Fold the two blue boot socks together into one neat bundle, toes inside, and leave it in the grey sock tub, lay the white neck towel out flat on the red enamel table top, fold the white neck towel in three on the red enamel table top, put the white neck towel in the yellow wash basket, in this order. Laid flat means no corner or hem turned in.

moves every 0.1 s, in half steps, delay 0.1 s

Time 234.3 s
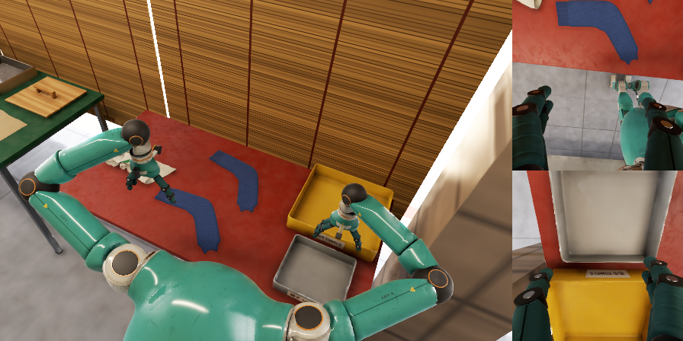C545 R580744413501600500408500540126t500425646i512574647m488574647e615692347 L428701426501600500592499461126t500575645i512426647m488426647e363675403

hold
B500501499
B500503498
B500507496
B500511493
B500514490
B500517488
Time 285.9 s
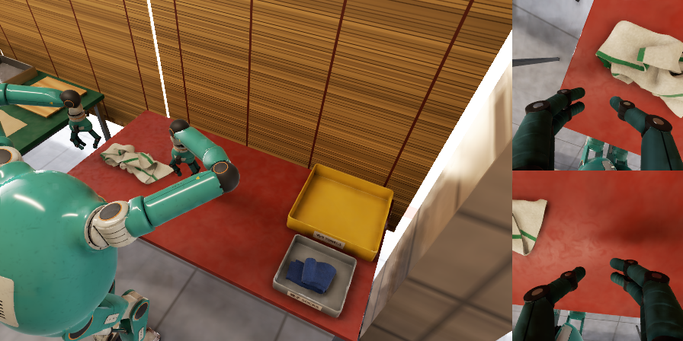C545 R440748488499600501595502469036t500473645i512526647m488527647e484684425 L331749530500600500600500503037t500527645i512474647m488473646e260679508

R454512551504524503500e470502554 L535496520502440499500e534490518
R454514551504524503500 L535496520500440500500
R454514551501524502500 L535498520500440500500
R454520551501524502500 L538500521500440500500
R454522554501524502500 L538500521501440502500
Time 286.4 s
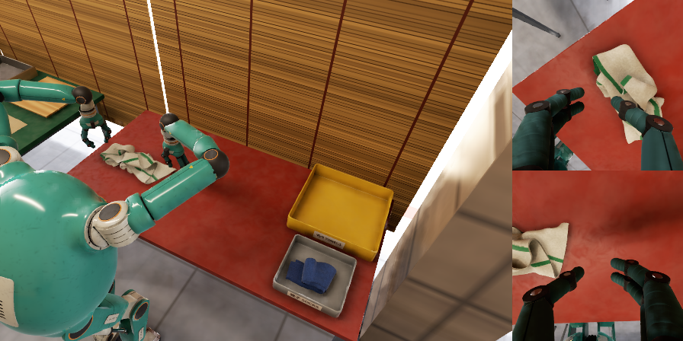C545 R428751502497600502586504449038t500472645i512527647m488527647e475686440 L341748536500600500583500555038t500528645i512473647m488473647e269678514

R454526554501524502500 L538502521501440502500
R452532555502524504500 L539506523502440499500
R454536554504522503500 L536508522502444499500
R457534547503520501500 L533508519500450500500e536500513
R468526535501516502500 L525506514500462500500e530498509
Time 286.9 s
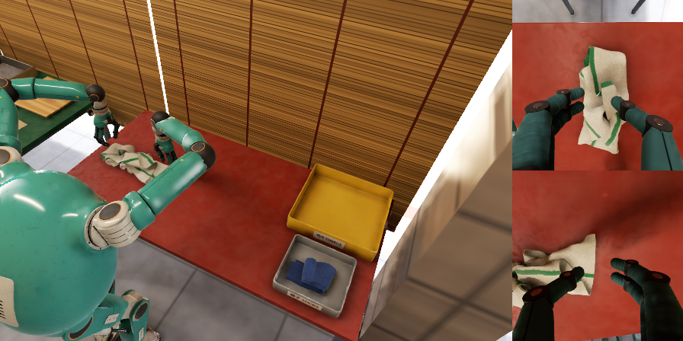C545 R415760516496600504573506432038t500472645i512527647m488527647e464691454 L350749541500600500543500590038t500528645i512473647m488473647e280679519

R478516523501510502500 L516502510502476499500e521496505
R490508512 L508502503502488499500
L503500501
hold
hold
hold
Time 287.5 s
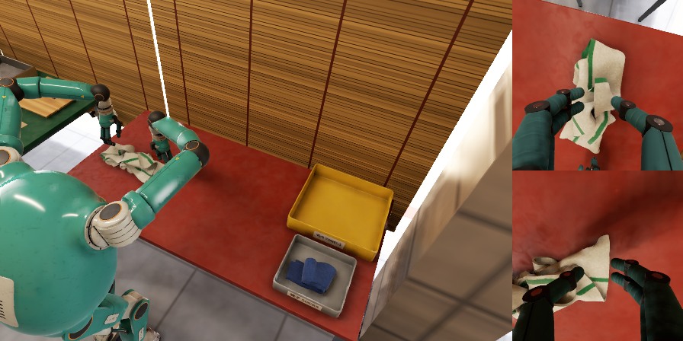C545 R411763521495600505568507427038t500472645i512527647m488527647e458694459 L354750543500600500528500596038t500528645i512473647m488473647e284679520

hold
R502500499
hold
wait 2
R502510499 L500510500
R505522497500498500500 L501524502500498500500
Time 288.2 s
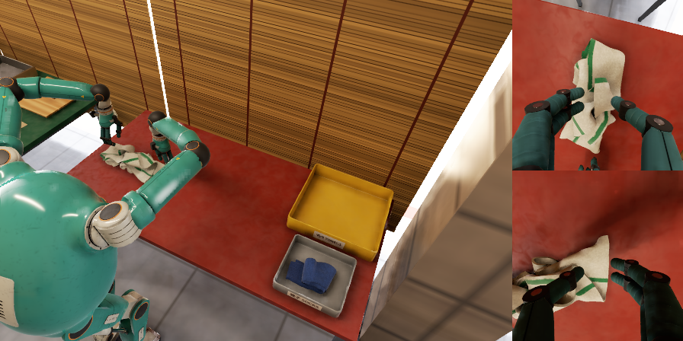C545 R411763521495600505568507427038t500472645i512527647m488527647e458694459 L354750543500600500528500596038t500528645i512473647m488473647e284679520

R508540494500494500500 L502542504
R509552495500492500500e504520498 L503552505500498500500
R506556495 L502554504500498500500
R502548499t500504500i500496500m500495500 L501548502t500496500i500505500m500504500
R500532500t500505500i500495500 L500532500m500505500
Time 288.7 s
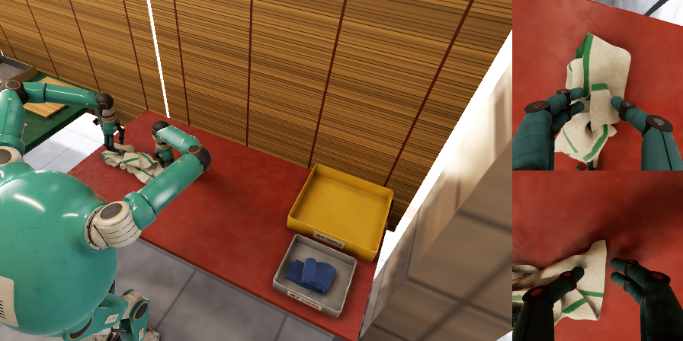C545 R413775519495600504571507430038t500472645i512527647m488527647e459699458 L354762544500600500526500596038t500528645i512473647m488473647e286683522

R498514501t500505500i500495500m500494500 L501512502t500495500i500506500m500505500
R498510501t500505500i500495500m500495500 Lt500496500i500506500m500505500
R496510502t500505500m500495500 L500502504t500496500i500506500m500505500
Rt500505500i500496500m500495500 Lt500496500i500506500m500505500
R496508502t500505500i500496500m500496500 L500500504t500496500i500506500m500505500
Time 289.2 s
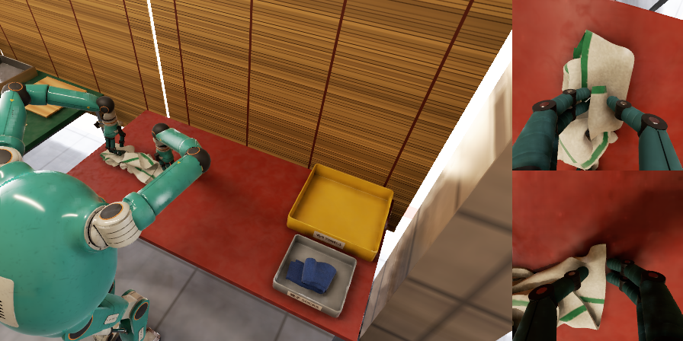C545 R413777520496600505571506430024t500479645i512520646m488519646e458701459 L354765545500600500526500596023t500521645i512482647m488480647e287685523

R496508502t500505500m500496500 L502498504t500496500i500506500m500505500
R496508502t500505500i500496501m500496501 L502498504t500496500i500506500m500505500
R498508501t500505500m500496501 L502500504t500496500i500506500m500505500
R500508500t500505500i500496500m500496500 L500500504t500496500i500506500m500505500
R498508501t500505500i500495500m500495500 L500500504t500495500i500506499m500506499
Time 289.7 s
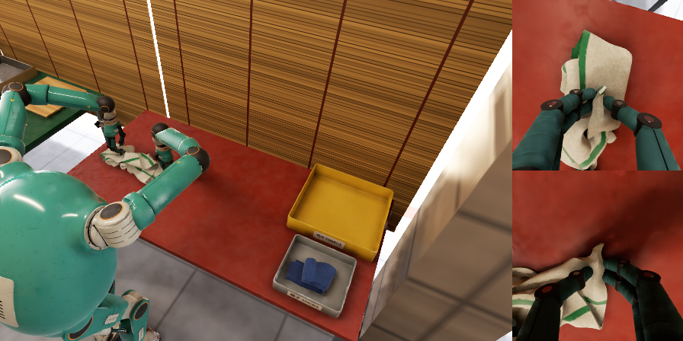C545 R412777520495600505571507430012t500486645i512516647m488513647e458701459 L354765545500600500526500596010t500516645i512490647m488487647e287685523

Rt500505500m500495500 L502500504t500495500i500506499m500506499
R498508501t500504500i500496500m500495500 L502500504t500495500i500506500m500505500
Rt500499500i500495500m500495500 L502500504t500495500i500506500m500505500
R500508500i500495500m500494500 Lt500499499i500506499m500506499
Ri500495500 L502500504t500499499m500507499
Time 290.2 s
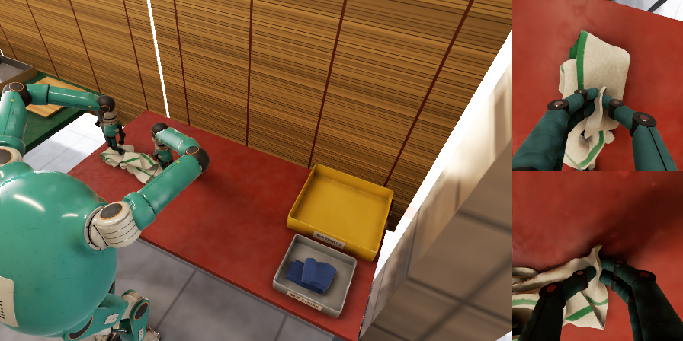C545 R412777521495600505571507430003t500489645i512511647m488508647e457701460 L355765546500600500526500596003t500513647i512494648m488491648e287685523

R496508502i500495500m500494500 Lm500508499
Ri500494499m500494499 L500500504t500497499m500503499
Ri500494499 Lt500488495i500510495m500508495
Rt500501500i500494499 Lt500479491i500516492m500514492
Rt500501500i500494499 L501502502t500474487i500521489m500519490
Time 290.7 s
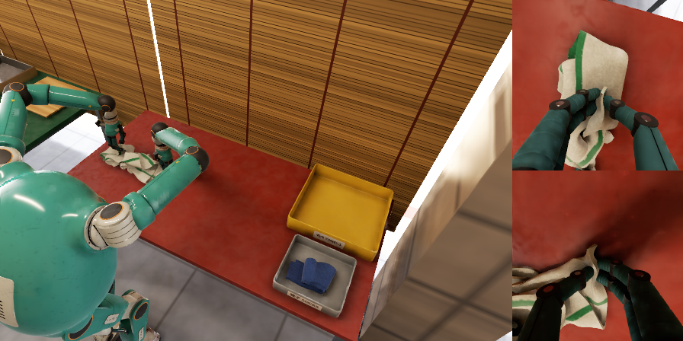C545 R412776521495600505571507430002t500486646i512507647m488504648e457701460 L355765547500600500526500596001t500514646i512496648m488494647e287685523

Ri500498499m500497499 Li500520489
R498510501t500509496i500492496m500491496
Rt500517492i500486493m500485492 Lt500477488
Rt500523488i500482490m500480489
Rt500522489i500482491m500481490
L501500502
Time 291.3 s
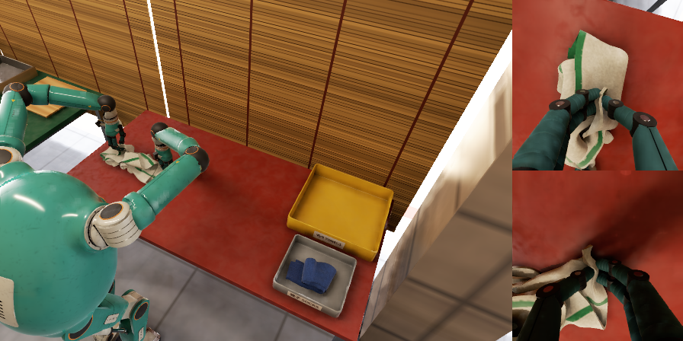C545 R411777521495600505571507430000t500487645i512505646m488503647e457701460 L355765547500600500526500596000t500512646i512497647m488495647e288686523

hold
L503500501
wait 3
R503496501500502500500 L499494503
R507482501502504499500 L501484506502500499500
R513456502503508496500 L505468509504500498500
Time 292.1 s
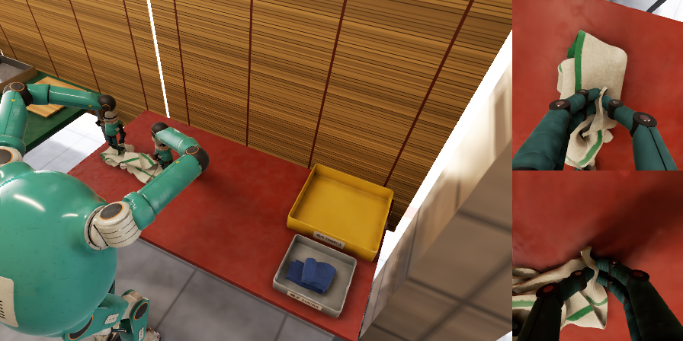C545 R412776521495600505571507430000t500487645i512505647m488503647e457701460 L355764547500600500526500596000t500512646i512497647m488495647e288685523

R517434502503512496500 L505456509505502497500
R522422502504514498500 L504448512507502496500
R524418503505516497500 L504446512507502496500
R526416502505516497500 L507444514507504496500
R529416503505518497500 L508440516508504498500
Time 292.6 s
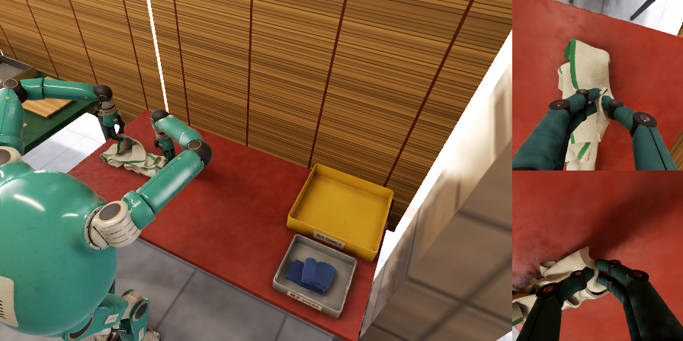C545 R417757522498599510562509422000t500487645i512504646m488503647e460692457 L356751550503600506528493596000t500512646i512497647m488495647e286681521

R536416504507520496500 L508438520510502497500e500472491
R541414505508522498500 L510436524511502494500e500472491
R549416508510526497500 L512434527512504494500e501478493
R557418509510528497500 L514432531513506495500e503480494
R564418510512530498500 L515426537515506494500e508476494
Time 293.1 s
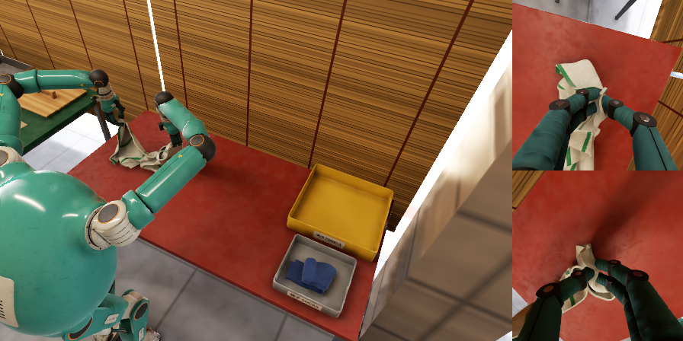C545 R428735524504598518545514412000t500488645i512504646m488502647e464680451 L359734556508599515530483594000t500512646i512497647m488495647e286675520

R573420509515534499500 L517426541517504493500
R580424510517536498500 L520426542517504493500m500517491
R583426513518536500500 L521428545519506492500
R588432513519536501500e515474468 L522432550519506492500
R591438513519536501500e513478468 L522438550519506492500
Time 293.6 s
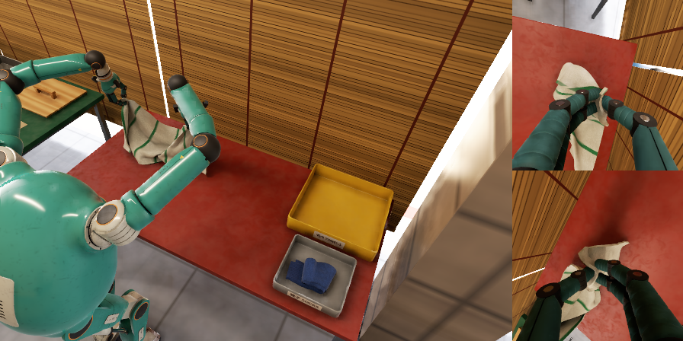C545 R449714527511595530515528405000t500488645i512504646m488502647e469671442 L363714568515594530533467588000t500512646i512497647m488495647e288669518

R595448513520534503500e513484473 L522446551519506492500
R598460514520532503500e515496476 L523460553518506495500
R602468514520532503500 L525470557518504495500
R602482514518530504500 L526482559517504493500
R603494516518528504500 L524494559517504493500
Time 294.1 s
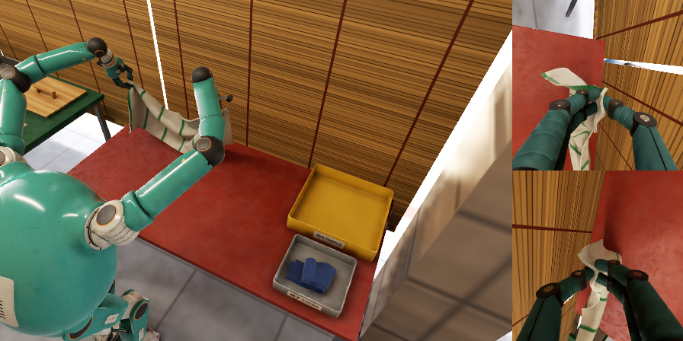C545 R475702530519589541485544411000t500488645i512504646m488502647e472668435 L370702583521588543535452580000t500512646i512497647m488496647e295667519

R603502516518524504500 L525502557515504494500
R598506514516522505500 L523506553513504495500
R588506513515520503500 L521506548512504496500
R565504509513516502500 L514504536510502497500
R541502505508510503500 L509504522508502498500
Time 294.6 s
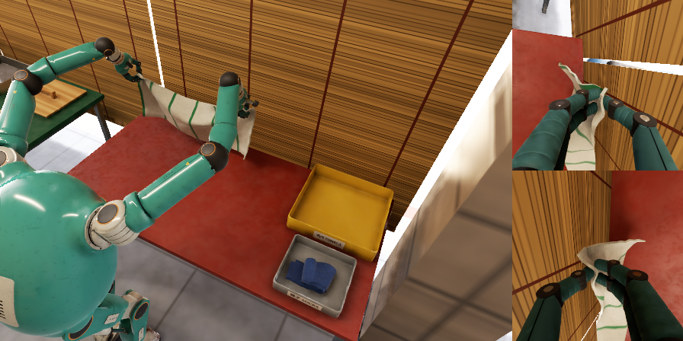C545 R501702534524584549466555424000t500487645i512503646m488502647e475673435 L375702597526581552536442573000t500512646i512497647m488496646e303671521

R520500503 L506500511
L500500504502500499500
R500500500
hold
hold
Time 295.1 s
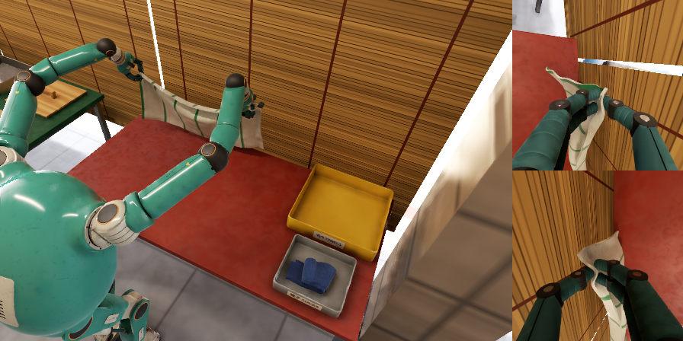C545 R505702535525583550463556426000t500487645i512503646m488502647e475674436 L376703599527580554536439571000t500512646i512497647m488496646e304672521

hold
hold
hold
hold
hold
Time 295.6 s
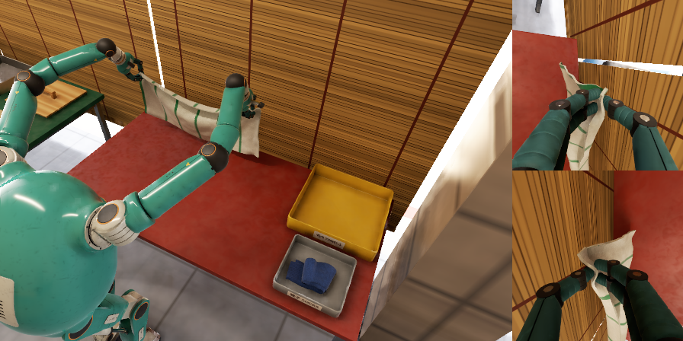C545 R505703535525583550463556426000t500487645i512503646m488502647e475674435 L376703599527580554536439571000t500512646i512497647m488496646e304672521

hold
hold
hold
hold
hold
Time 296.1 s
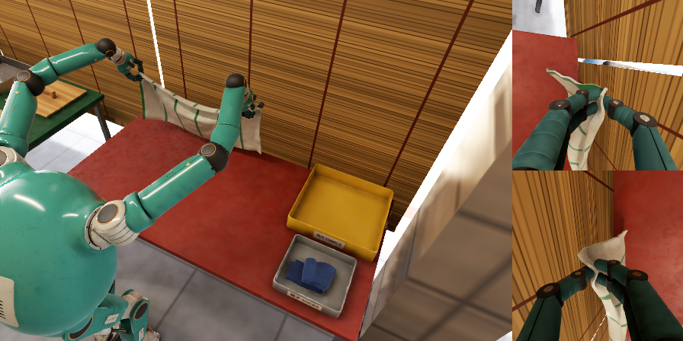C545 R505703535525583550463556426000t500487645i512503646m488502647e475674435 L376703599527580554536439571000t500512646i512497647m488496646e304672521

hold
hold
hold
hold
hold
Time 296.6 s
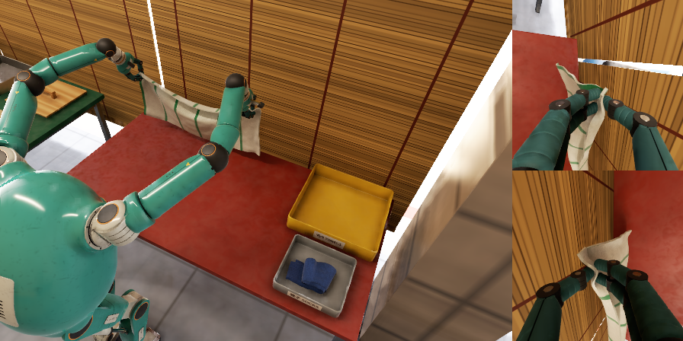C545 R505703535525583550463556426000t500487645i512503646m488502647e475674435 L376703599527580554536439571000t500512646i512497647m488496646e304672521

hold
hold
hold
hold
hold
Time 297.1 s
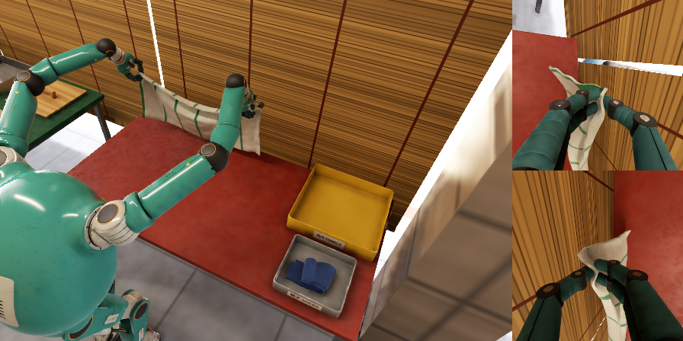C545 R505703535525583550463556426000t500487645i512503646m488502647e475674435 L376703599527580554536439571000t500512646i512497647m488496646e304672521

hold
hold
hold
hold
hold
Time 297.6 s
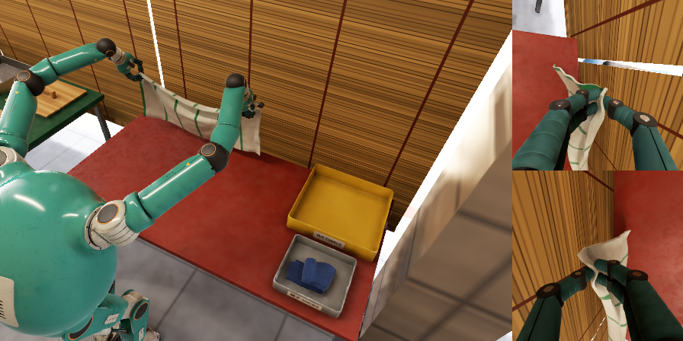C545 R505703535525583550463556426000t500487645i512503646m488502647e475674435 L376703599527580554536439571000t500512646i512497647m488496646e304672521

hold
hold
hold
hold
hold
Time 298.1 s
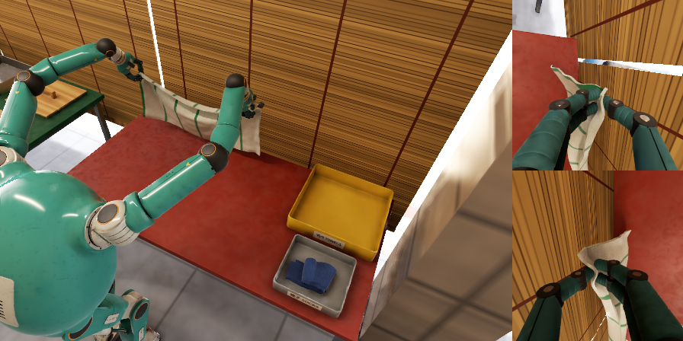C545 R505703535525583550463556426000t500487645i512503646m488502647e475674435 L376703599527580554536439571000t500512646i512497647m488496646e304672521

hold
hold
hold
hold
hold
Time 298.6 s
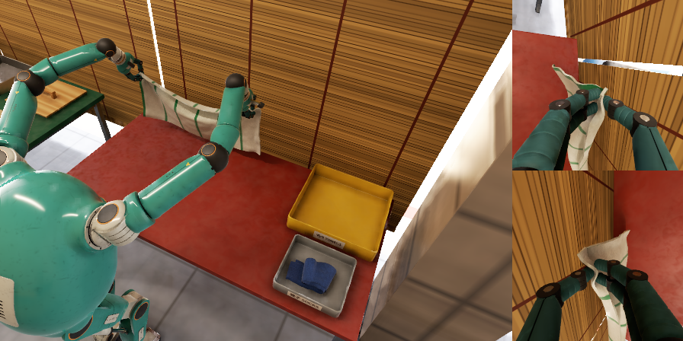C545 R505703535525583550463556426000t500487645i512503646m488502647e475674435 L376703599527580554536439571000t500512646i512497647m488496646e304672521

hold
hold
hold
hold
hold
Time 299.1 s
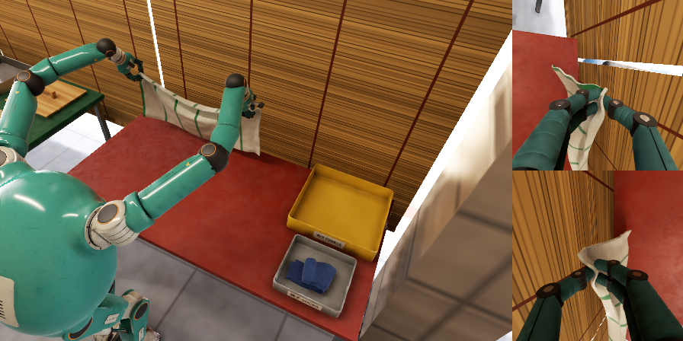C545 R505703535525583550463556426000t500487645i512503646m488502647e475674435 L376703599527580554536439571000t500512646i512497647m488496646e304672521

hold
hold
hold
hold
hold
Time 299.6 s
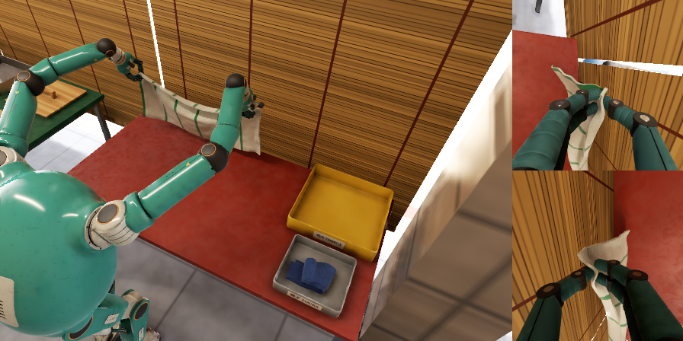C545 R505703535525583550463556426000t500487645i512503646m488502647e475674435 L376703599527580554536439571000t500512646i512497647m488496646e304672521

R499502498 L499502498498500501500
R494508488493500504500 L494508488493500504500
R487520475484500508500 L487520475486500507500
R478534457472500515500 L477534456473500514500
R471550441459500521500 L468550440465500519500e501500502
R465558428455500521500 L462558427461498520500e491502500
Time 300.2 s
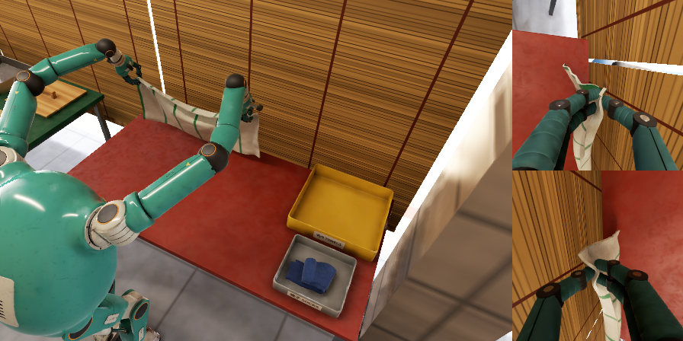C545 R502707529520589540460545420000t500488645i512503646m488502647e475674436 L373707594522586545539450577000t500512646i512497647m488496646e304672521

R460564419457500521500 L456564421461498520500e486506503
R459566413466502518500 L454566416465500519500e469510501
R458562411475500513500 L453562414471500513500
R456560408482500509500 L451560411476500510500
R456562408488500506500 L451564411481500510500
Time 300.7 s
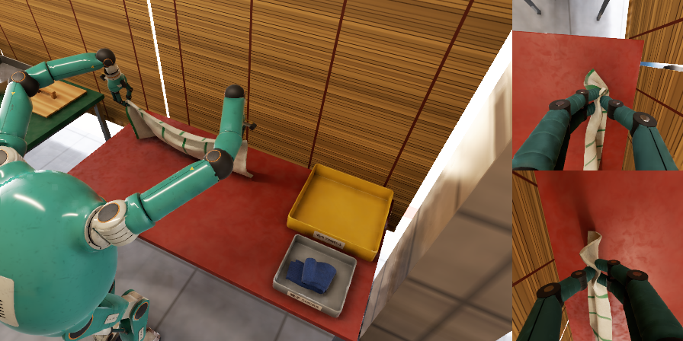C545 R491724508505600509456510411000t500488645i512504646m488503647e480678430 L363724572508598515544483588000t500511646i512497647m488496646e297673521

R457562410492500506500 L452560412484500508500
R458560411494500505500e524506424 L453560414486500507500
R459560413493502504500 L455560418487500505500
R461558417493500504500 L456558419488500504500e452510487
R464558422494500505500 L457556426490500503500e459506486
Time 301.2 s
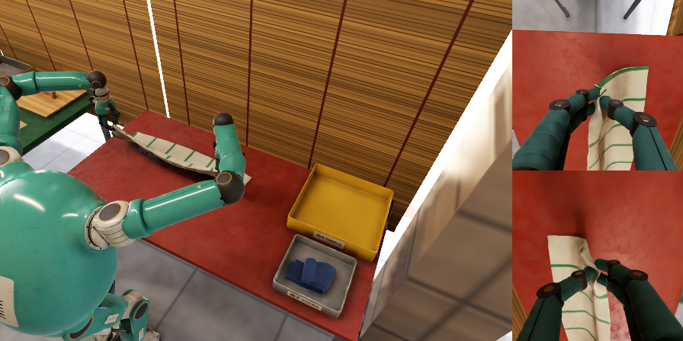C545 R480740483501600501455501411000t500488645i512504646m488503647e488680409 L350740548501600502545498589000t500511645i512497647m488496646e281678519

R467556425494500505500 L457556427491500505500
R469554428493500504500 L461554430493500504500
R472552433 L464550435
R472554438496500502500 L465550442496500500500
R474552441 L469548444
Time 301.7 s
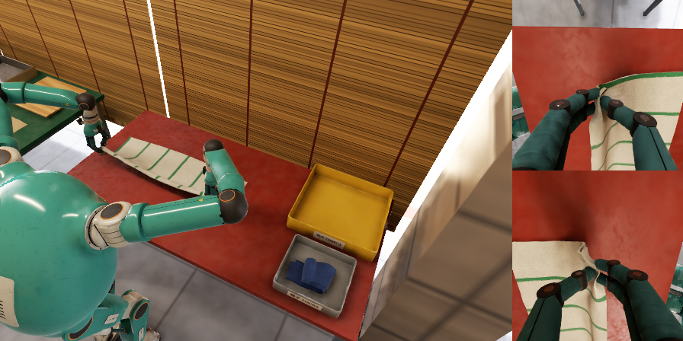C545 R471755464498600496455495411000t500488645i512504646m488503647e490683396 L340755529498600496545504589000t500511645i512497647m488496646e271680515

R476550445 L470548448
R478548450 L472546451
R478548453 L473544453
R479548455t500520490i500484492m500482491 L477542456t500478489i500519490
R482540462t500511494i500495495m500493495 L481538465t500488493i500508494m500506495
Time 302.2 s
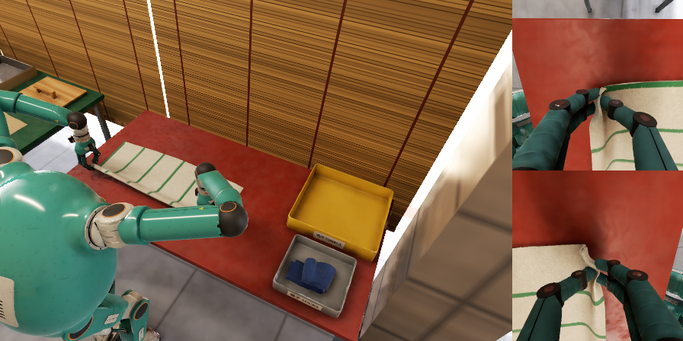C545 R464769449498600495456494411000t500488645i512504646m488503647e491686387 L332768516497600495544505589000t500511645i512497647m488496646e264684513

R488532473t500492500i500514500m500514500 L486532473498500501500t500508499i500487499m500486500e496502500
R492518484t500479501i500527500m500523500 L492518484t500522500i500478499m500480500
R495506491t500475502i500527501m500529500 L495506491t500525501i500471500m500473500
R496500493t500483501i500519500 L496500493t500518501
R496500493t500490500m500511500 L496498493i500488500m500489500
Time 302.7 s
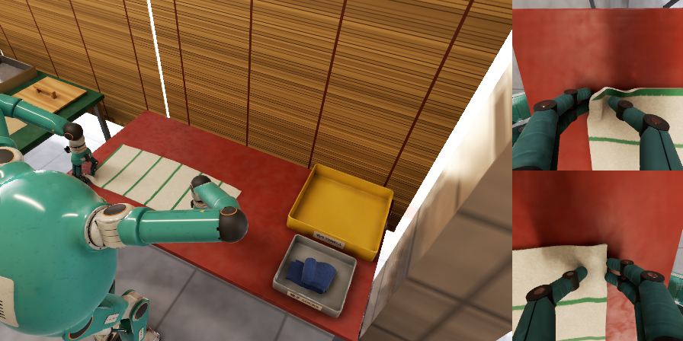C545 R461776443498600495456494411034t500472645i512525647m488522647e491687384 L329775509497600495545506589033t500528645i512478646m488477647e263686512

R497500495t500494500i500503500m500504500 L497500495t500504500i500496500
R497500495 L497500495
R497500495t500498500 L496500493
R496500493 L496500493
R496500493t500501500 L496500493t500499500
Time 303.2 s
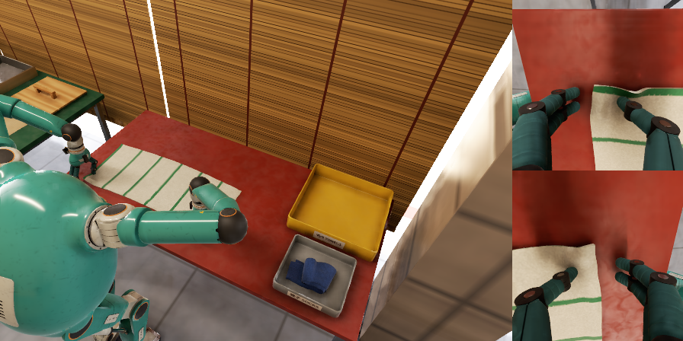C545 R460776441498600495456495411054t500462645i512534647m488533647e490686383 L328775507497600495544506589053t500537645i512467646m488467646e262686512

R496500493t500502500 L496500493
R496500493 L496500493t500498500
R499500494t500503500 L496500493t500498500
R499500494 L497500495
R496500493t500502500 L496500493
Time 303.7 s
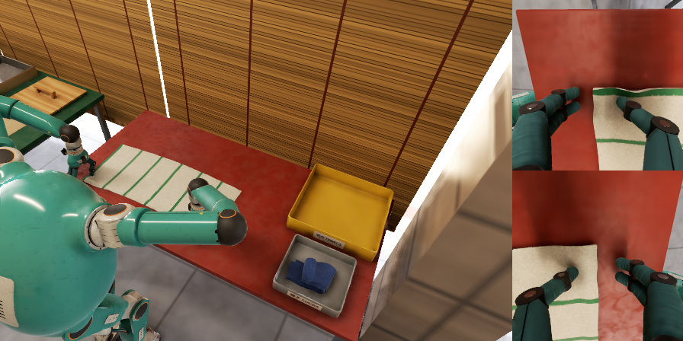C545 R460776439498600495456494411053t500464645i512534647m488533647e490686381 L327775506497600495545506589052t500536645i512467646m488467646e261685511

R494498488t500502500 L494496488
R491494482t500504500i500497500m500498500 L492494484t500497500i500502500m500503500
R492488484t500504499m500496499 L493488486t500495500i500503500
R496484488t500502500m500498500 L493486490t500497500i500502500m500502500
R499482494t500505499i500496499m500496499 L495484494t500495499i500504499m500504499
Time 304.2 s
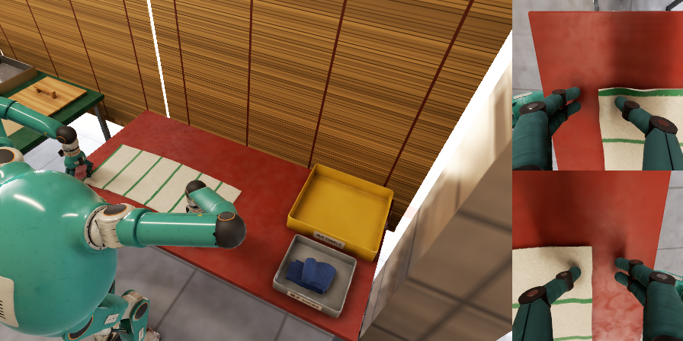C545 R458774436498600495455494411047t500468645i512532647m488532647e489685378 L325774503497600495544506589048t500533645i512468646m488468646e259685510

R499484494498500501500t500500501i500499500m500500501 L497484495t500501500i500501500m500501500e503468494
R498484492m500501500 L497482495t500501500e512444494
R503474496m500501500 L494474501m500499501e510440485
R515450510t500499500i500501500 L498454517i500499500e493458479
R522436520 L502442530e484478479
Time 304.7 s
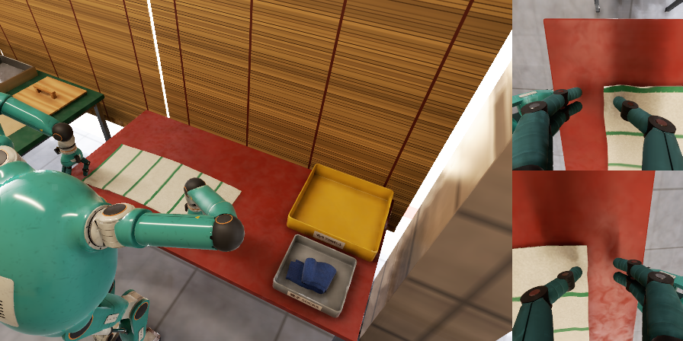C545 R458769434498600494455494411045t500469646i512530647m488531647e488683375 L324768501497600495545506589045t500531645i512470646m488470647e260675507

R519444519 L504448529
R514466513 L503468519
R507486505 L502486508
R501496502
hold
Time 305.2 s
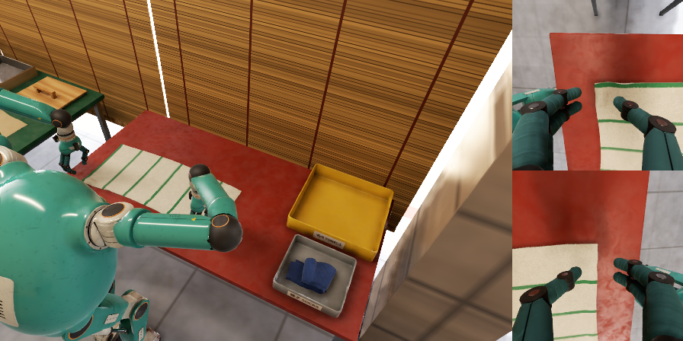C545 R462757438497600494455494411045t500468646i512531647m488531646e487680373 L325758507497600494545506589045t500532645i512469646m488469647e257672503

L500500500
R496500502500498500500 L501500502
R482500509500494500500 L504500507500506500500
R463498519502488499500 L507498514500512500500
R437498535502478499500 L511498526501520497500
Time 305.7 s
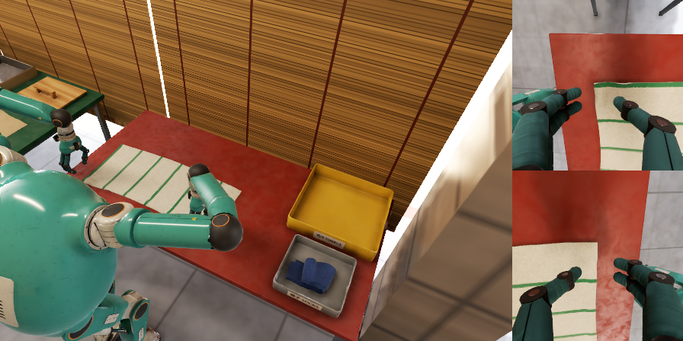C545 R460757439497600494457494410045t500468646i512531647m488531646e488681375 L325757507497600494546506589045t500532645i512469646m488469647e258672504

R414496547501468502500e513502602 L515498533500528496500
R398496556501464502500e508504627 L518498538500532496500
R393496558502462499500e495506645 L519496540500534496500
R390498558500462500500 L519496540500536496500
R390496558501462502500 L519496540500536496500
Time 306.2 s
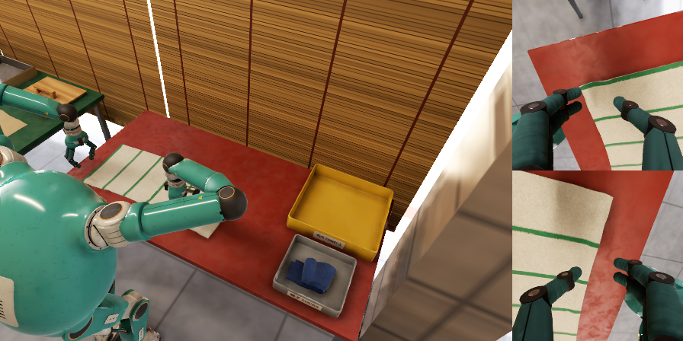C545 R437757451500600495484495401045t500468646i512531647m488531646e489682403 L329757516499600495567505574045t500532645i512469646m488469647e261672506

R392498557501462502500 L519498540500536496500
R391498559503460501500e436504635 L519500540502534495500e524494512
R391498559502460499500e422500627 L520500542503534496500
R390500558500462500500e415506614 L520500542503536496500
R390504558501462502500e406508601 L519504540500536496500
